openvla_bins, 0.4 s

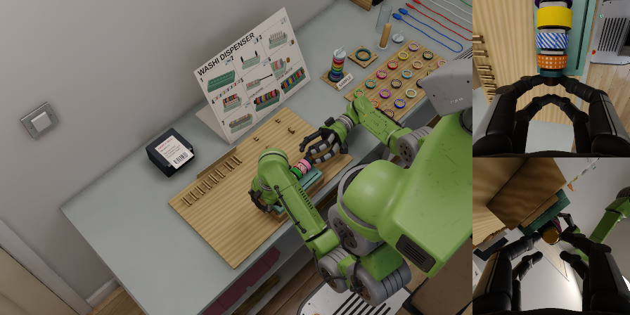R 235 -10 1591, -73 60 -34, 53 16 -83, 31, tips 18 -24 147, 18 23 146, -18 22 147, -18 -23 147. L 84 134 1520, -5 44 89, 68 67 -29, 19, tips 19 17 145, 18 -18 145, -18 -4 145, -18 5 145. Base. Camera 1462, -5 -53 -84

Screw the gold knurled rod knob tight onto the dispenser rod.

129 118 121 149 133 143 61 128 129 128 128 128 128 128 128 128 128 128 128 128 128 128 128 128 128 8 128 128 128 128 128 128 128 128 128 128 128 128 128 128 128
